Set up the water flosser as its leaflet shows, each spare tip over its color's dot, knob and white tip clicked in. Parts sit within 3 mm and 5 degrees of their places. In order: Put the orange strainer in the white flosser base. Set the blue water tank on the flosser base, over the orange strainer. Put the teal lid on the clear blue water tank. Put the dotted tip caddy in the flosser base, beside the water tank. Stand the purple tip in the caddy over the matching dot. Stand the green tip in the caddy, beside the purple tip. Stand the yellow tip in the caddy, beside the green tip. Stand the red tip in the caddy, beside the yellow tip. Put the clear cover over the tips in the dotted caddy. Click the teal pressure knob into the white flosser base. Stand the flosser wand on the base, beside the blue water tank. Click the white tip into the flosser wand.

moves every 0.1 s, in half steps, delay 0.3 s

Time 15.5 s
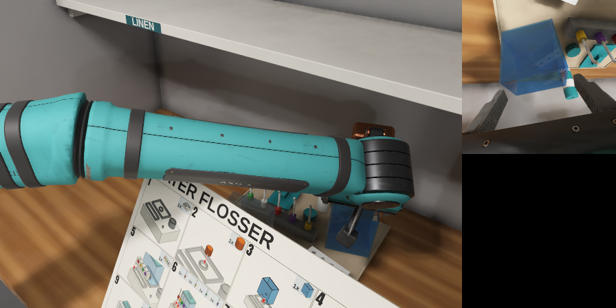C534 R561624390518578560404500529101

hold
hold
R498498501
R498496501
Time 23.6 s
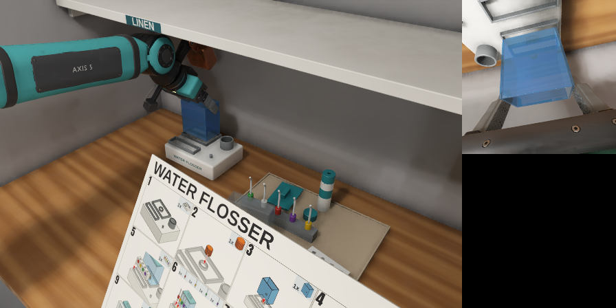C534 R483615477541577550421502561085

R499514498
R499512498
hold
hold
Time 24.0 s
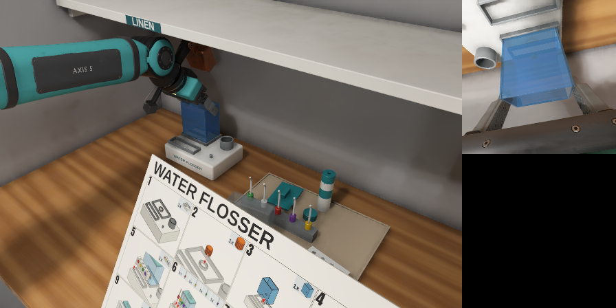C534 R483617477541577549421503561085

hold
hold
R499498498500500500510
R499498498500500500507
hold
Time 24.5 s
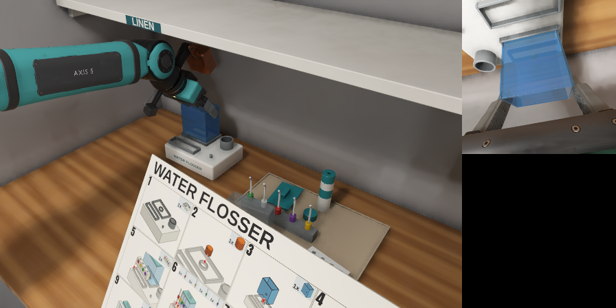C534 R483618477541577550421502561085

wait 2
R494496492
R486494483
R477490470
R467486457
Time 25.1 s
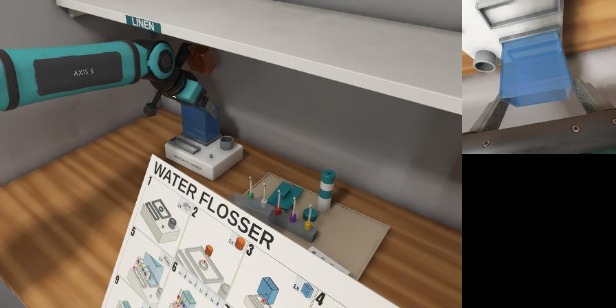C534 R483619477541577549421502561092

R462482448
R460482442500502500500
R480492442502510499500
R507502441503522498460
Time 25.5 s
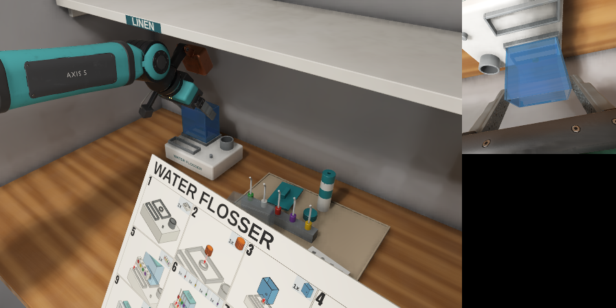C534 R480618474541577550421503561092

R540516432505540496460
R566526420506556495462
R589532408507570490500
R607536402508580488500
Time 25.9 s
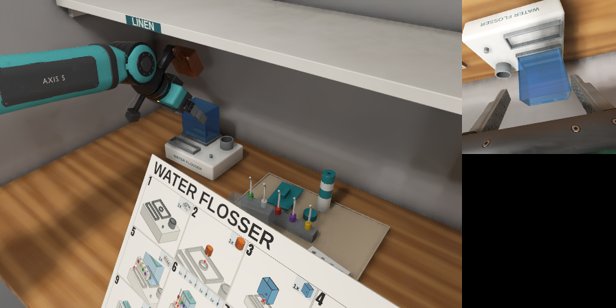C534 R476616465544576548424502565086

R622538403506586485500
R631540407506590485500
R634540412503590484500
R637538414501590484500
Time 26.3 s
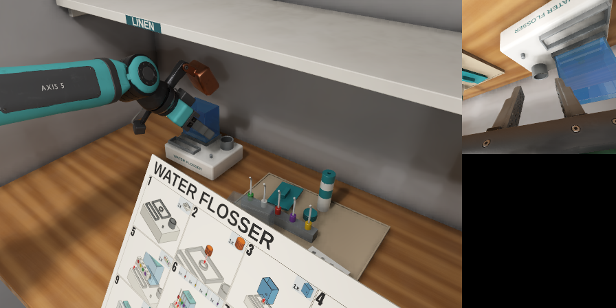C534 R488621452560573534449502586048

R636536416499590482500
R632534418499588482500
R617530427497580484500
R600528438495570487500
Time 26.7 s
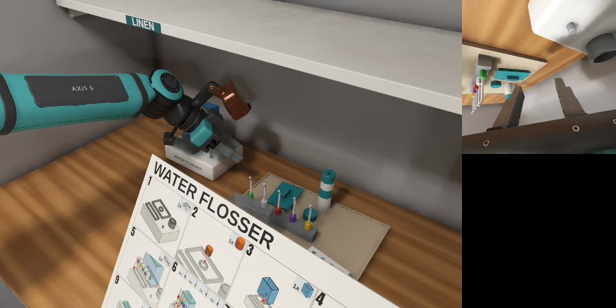C534 R509628438574568503495501600048

R573524452495552491500
R547520467495536493500
R524512481
R511506491
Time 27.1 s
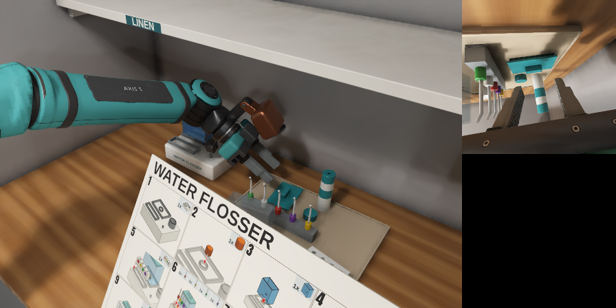C534 R528634426573562470538500592048

R502500496499504498500
hold
hold
hold
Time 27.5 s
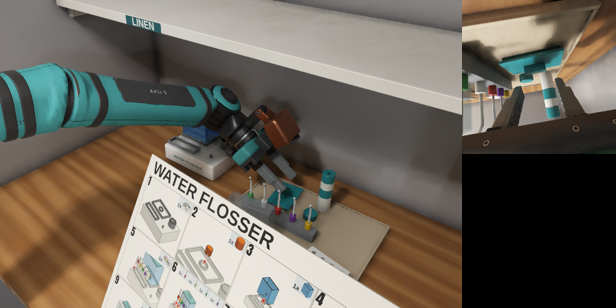C534 R535636422569559457552501585048

hold
R500514500
R499528498502500499500
R499534498
R497530499
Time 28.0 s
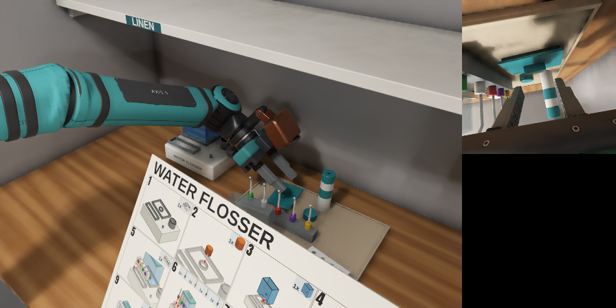C534 R535637422568559457553501585048

hold
R497508499500500500481
hold
hold
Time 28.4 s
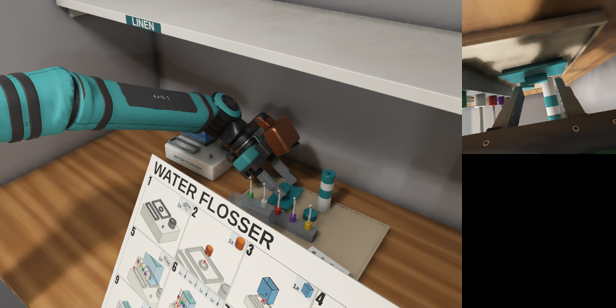C534 R535641422569559457553500585048

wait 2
R499490498500500500497
R499480498
R499462498500490500497
R494444501500478500497
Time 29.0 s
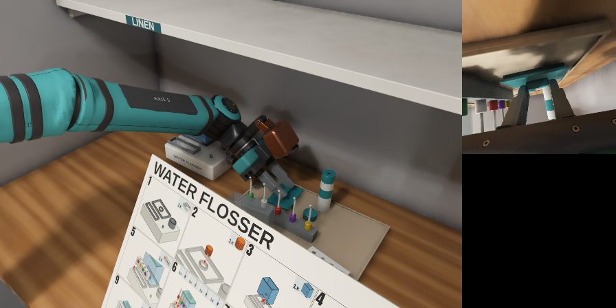C534 R535642422569559457553500585031

R478428514499458498497
R458416531501440497500
R433412554500428496500
R417410572500422496500
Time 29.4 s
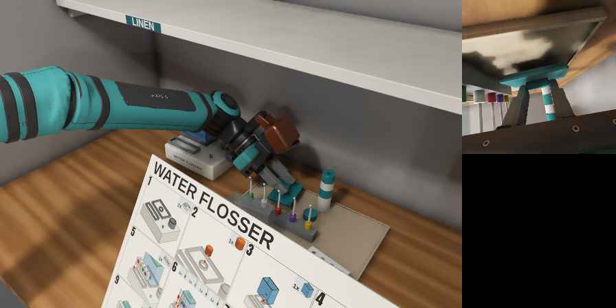C534 R535638422570559460550500587031

R404414586501420496500
R399416593502420498500
R394422597502420498500
R392424602502420500500
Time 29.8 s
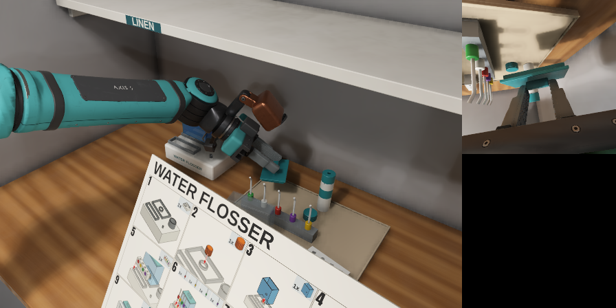C534 R527625429580558486517500598031

R390432605502420500500
R389442610502422501500
R390458617501426503500
R397474621501432503500
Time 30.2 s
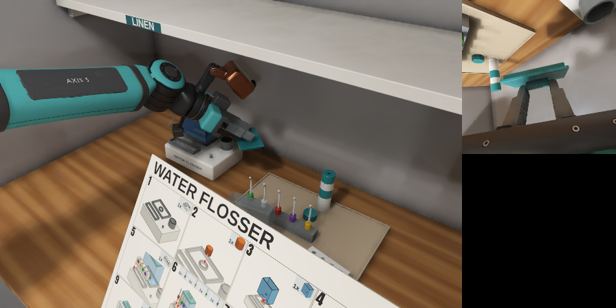C534 R511613444580557520475500597031

R408488615499442502500
R425498601500452503500
R445504577500464503500
R464510552500476503500
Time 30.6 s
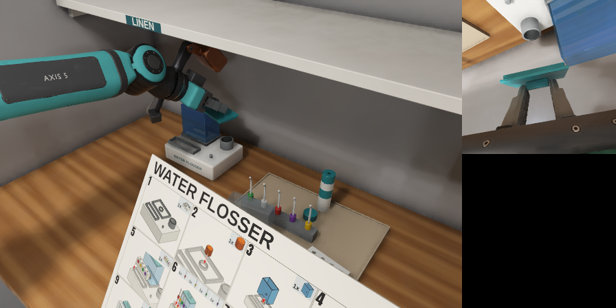C534 R494606461565558550439500579031

R478508530
hold
hold
R497500500
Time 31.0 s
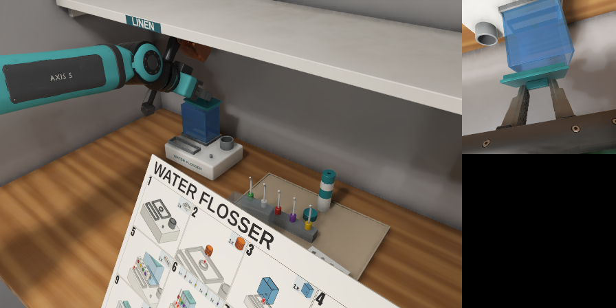C534 R484607475552559562423500564031

hold
hold
hold
hold
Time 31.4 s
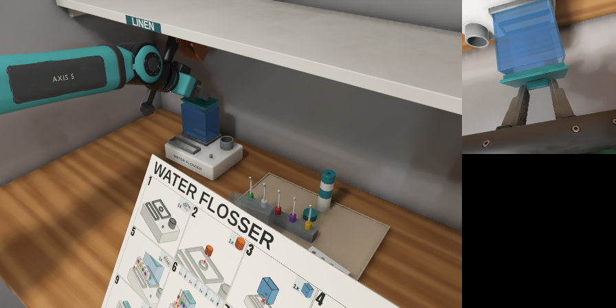C534 R483607477550559563422500562031

hold
R500500497
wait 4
R498498497502500499500
hold
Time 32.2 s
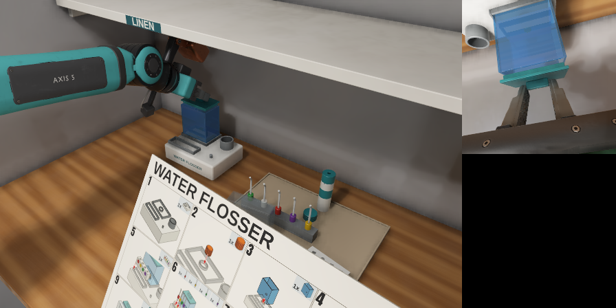C534 R483608477550559563422500562031

R496502498503500498500
R496508498
R499510498
R499510498
hold
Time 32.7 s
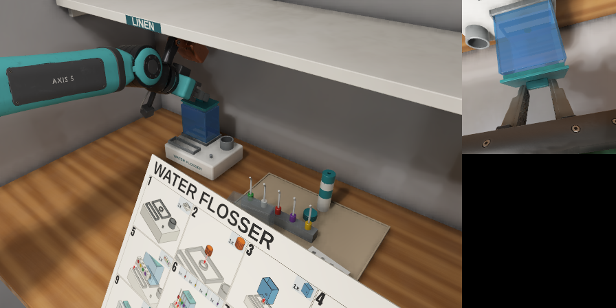C534 R483608477550558564422500562031

hold
hold
R499500498500500500508
hold
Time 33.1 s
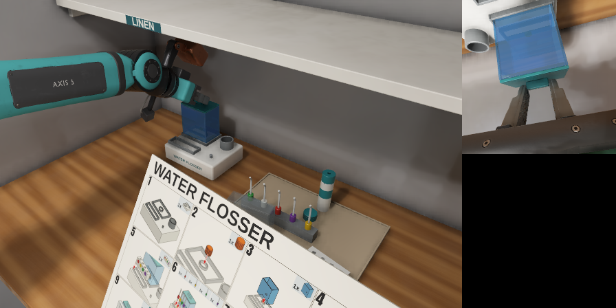C534 R483610477551558564422500562031

hold
hold
R499494498
R499482498
R503470495
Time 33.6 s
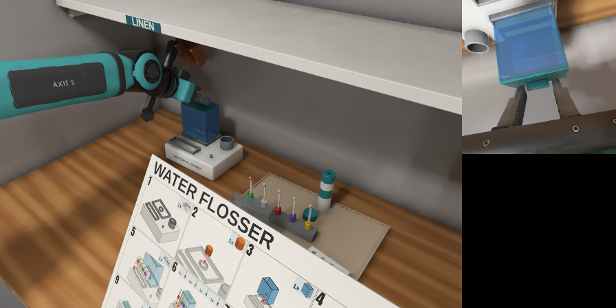C534 R483610477551558564422500562039

R520464474502510499500
R543466448505524496500
R570474415505544493500
R592482389506560492519
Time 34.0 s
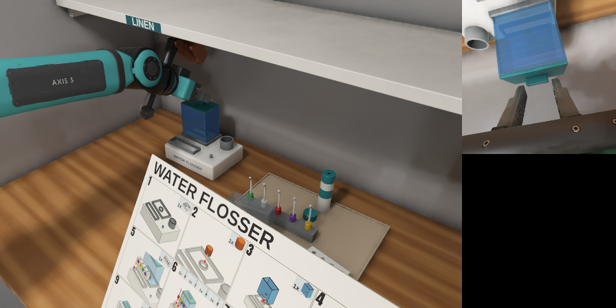C534 R483608477551558564422500562039

R608490370504574493500
R616496359502586494540
R618504356501594496540
R619512353498600499522
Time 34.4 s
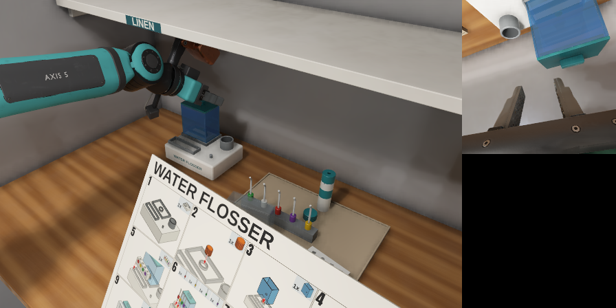C534 R494605464565555552438500578056

R611520357499604502500
R602526359499606504500
R586528361500608504500
R574526364498608504500
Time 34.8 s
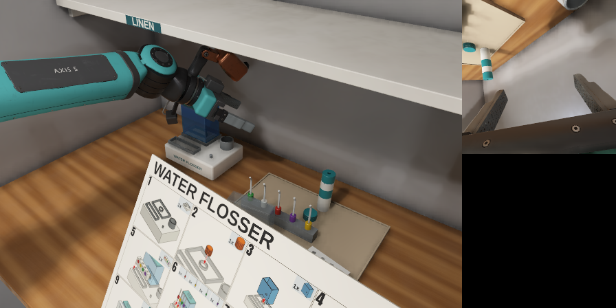C534 R512606442582554515482499598101

R560524366499608506500
R549524368502608506500
R540526369504608507500
R535530371507606510500
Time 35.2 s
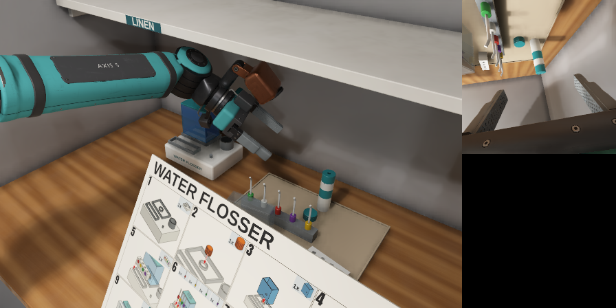C534 R526610420576557469538499592101

R534536375512606510500
R534542381520604511500
R530544390524602510500
R529546399532600507500
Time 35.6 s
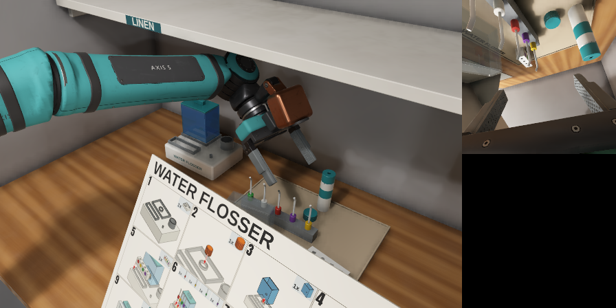C534 R533615400546561436582499557101

R522546415536598503500
R519546428540598499500
R517544442540596491500
R517542451539596488500
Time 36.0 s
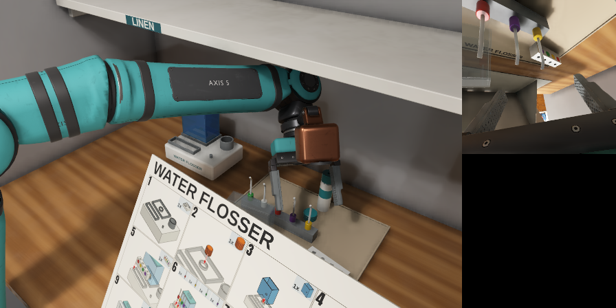C534 R539622383505573432600499505101

R519538459531588485500
R520534467525576487500
R518530475515558491500
R514528482510540493500
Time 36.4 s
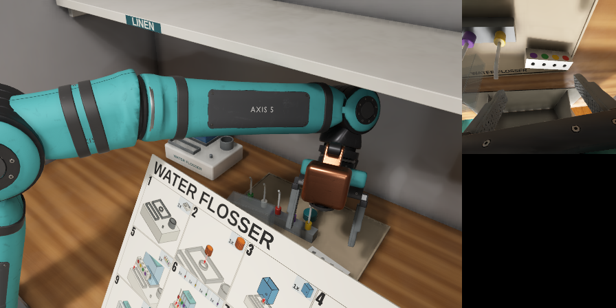C534 R542630374477586455589499454101

R506518489504524496500
R503510494
hold
hold
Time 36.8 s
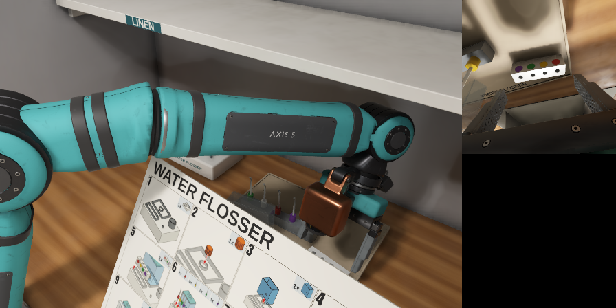C534 R545635370470591471570500428101

hold
hold
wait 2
R496496502
hold
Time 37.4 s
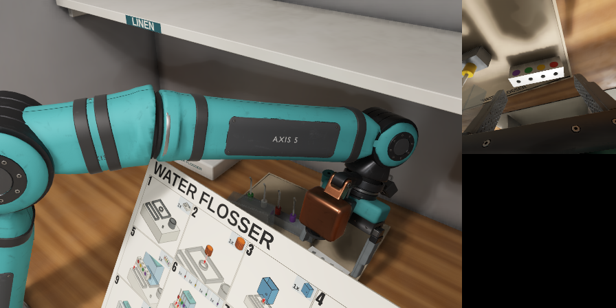C534 R546636369470591472567500426101

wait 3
R496512499
R496528499
R496534499
R496530499
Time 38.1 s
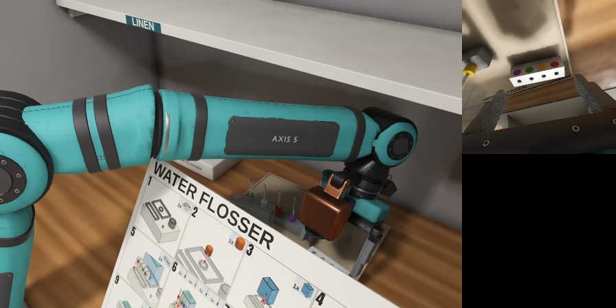C534 R545636369470591472567500426101

hold
R499506499500500497480
hold
hold
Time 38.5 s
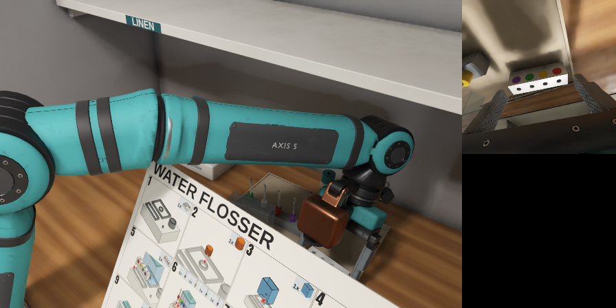C534 R545641369469591472567500426101

R497498500500500500500
R497496500
R497490500500500500496
R496482502500498500500
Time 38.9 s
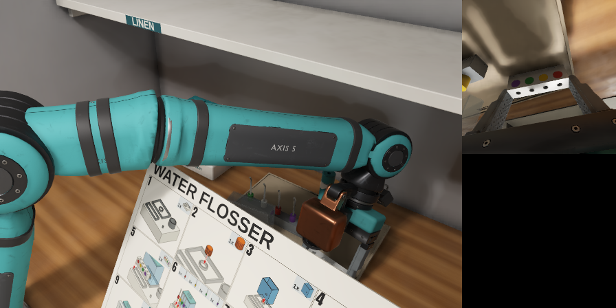C534 R545642369470591472567500426084

R489468501500488500500
R479458500499472501500
R462456500499452501500
R446456500496432501500
R435458501496418501500
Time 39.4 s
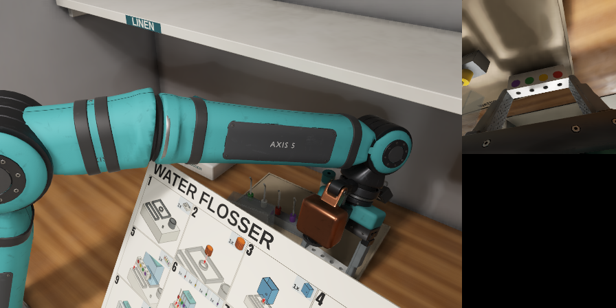C534 R545639369471591471570500428084

R426458499494408502500
R420458500494404501500
R416458500492402501500
R412458503492402500500
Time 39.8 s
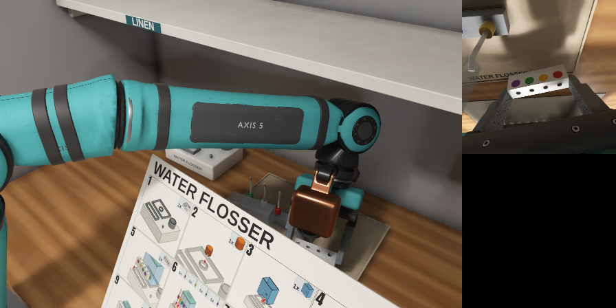C534 R537633369482590461591500458084

R410456505492404499500
R408452513494404498500
R407446525496402497500
R408446549498402499500
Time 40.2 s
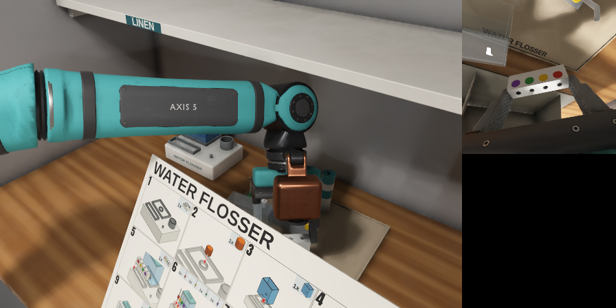C534 R524627370505589454599500510084

R413452574500402500500
R423466602502404501500
R428480625503404503500
R433494641503406503500
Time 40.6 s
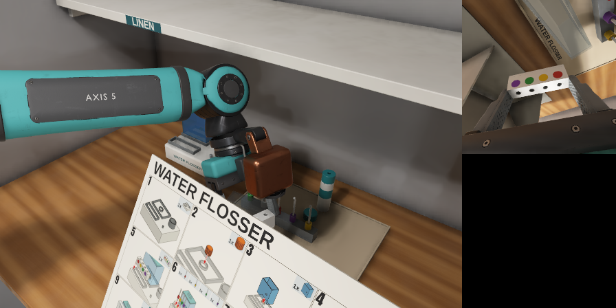C534 R510619374529587461580500559084

R435508652503408505500
R435516654503410505500
R432522654505410507500
R430524653503412505500
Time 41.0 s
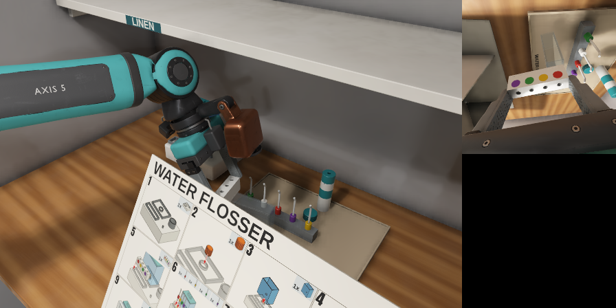C534 R499616394544588480540501592084

R429524652503414506500
R431524653502416506500
R434524654501418506500
R441524656500420506500
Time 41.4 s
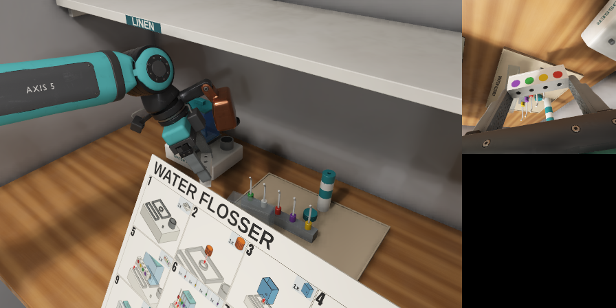C534 R488619418545589502492501600084

R445524654500422504500
R454524641500430504500
R463520622499440504500
R473520589501456506500
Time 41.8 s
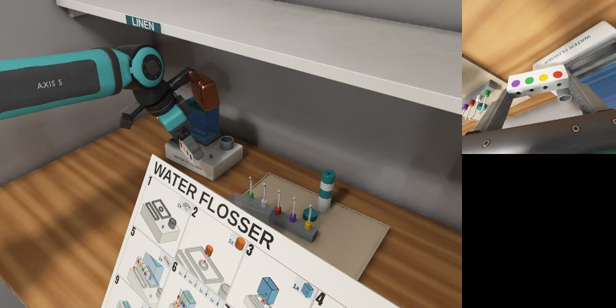C534 R478623442538590521449502586084

R483518561501470504500
R491514532
hold
R498502504500498500500
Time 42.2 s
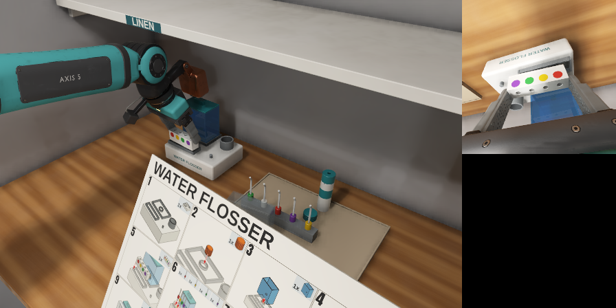C534 R472627460528591530425501566084

hold
hold
hold
hold
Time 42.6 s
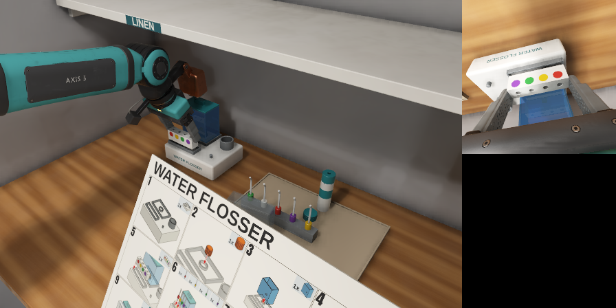C534 R472629463526591532422500562084

hold
R502498496
hold
hold
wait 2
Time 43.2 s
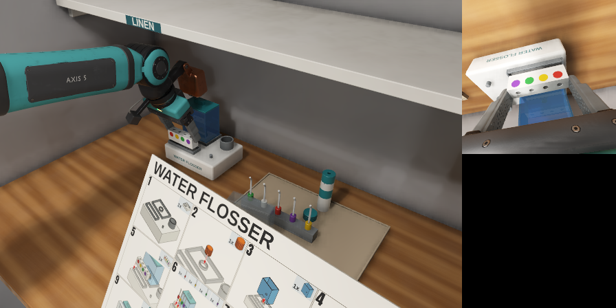C534 R472629463526591532422500562084

R500500500
R501502502501498502500
R501506502
R500510500
R499514498500500500500
R499514498
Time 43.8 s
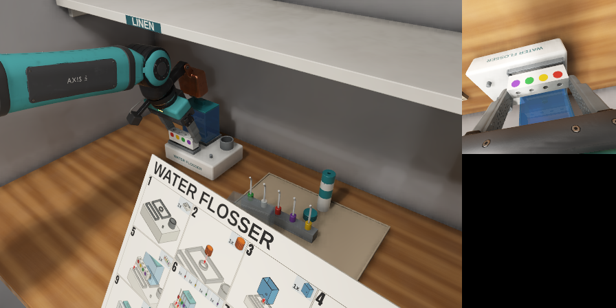C534 R472629463525591532421500562084

R499512498
hold
hold
hold
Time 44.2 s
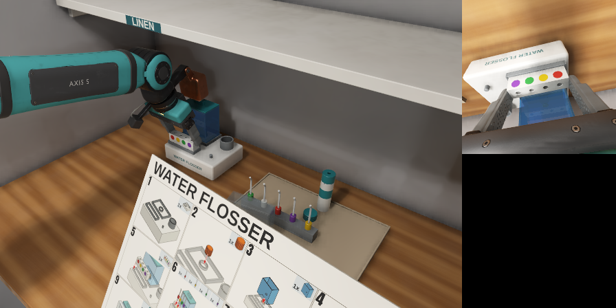C534 R472631463525591532421500562084

R499498498500500500510
R499498498500500500508
hold
hold
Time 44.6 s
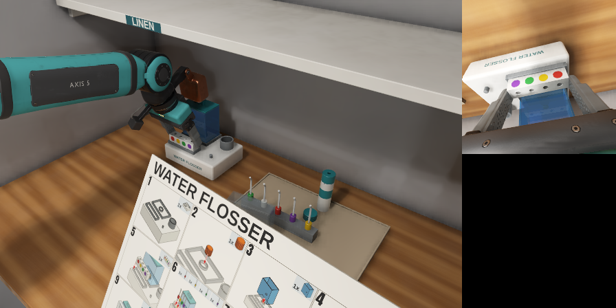C534 R472632463525591532421500562085

R499496498
R499484498
R502470496500498500500
R515460480502488499500
R533460461505474496460
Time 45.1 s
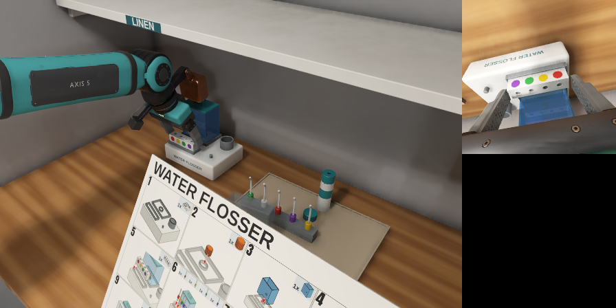C534 R472632463525591532421500562092

R554472436509456496460
R572484415511442495460
R582490400513432494471
R587490393515428495500
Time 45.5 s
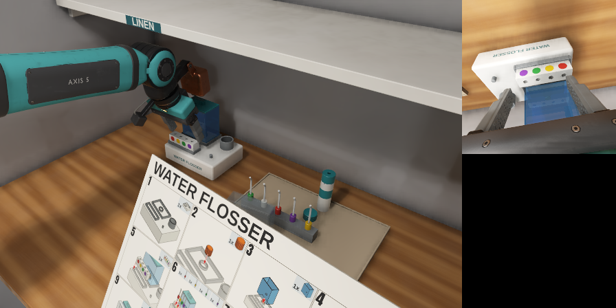C534 R475627460523591535417500555069

R589486388516426496500
R592482383513424496500
R594480378512422498500
R595480377512422499500
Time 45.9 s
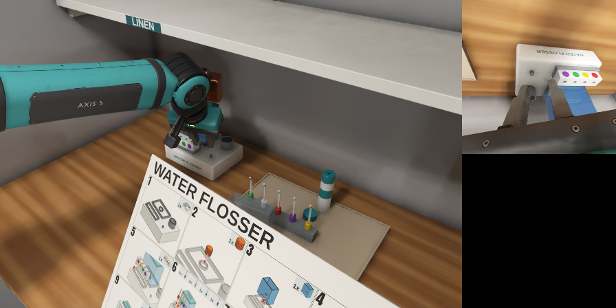C534 R488625445510587547403499522029

R600484377510422502500
R604488379508424503500
R612496384503424503500
R617506389502426501500
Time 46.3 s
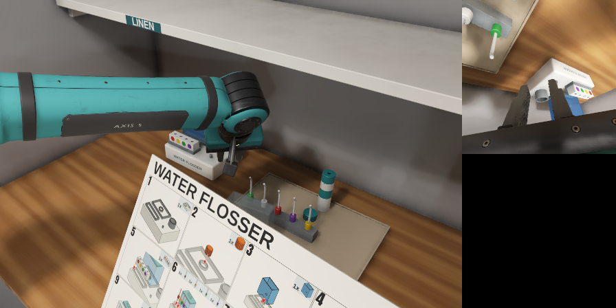C534 R503622426489584554402500481029

R612520401500432500500
R599536420497444501500
R573546443497458500500
R545546467
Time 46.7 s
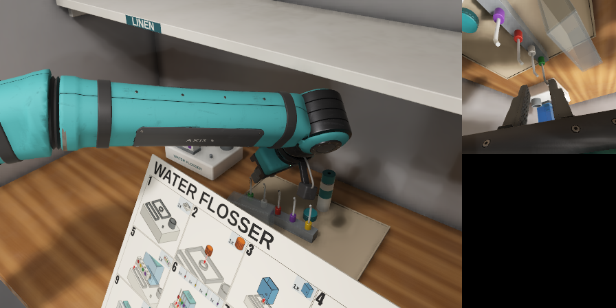C534 R521622408468582548418501443029

R521536484497486500500
hold
R500508497
hold
